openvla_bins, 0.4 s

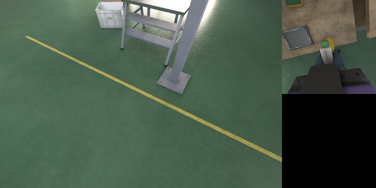R 690 3132 -1641, 16 61 78, -58 70 -43, 32. Base. Camera 1442, -3 -53 -85

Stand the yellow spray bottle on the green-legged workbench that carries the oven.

128 128 128 128 128 128 0 169 78 134
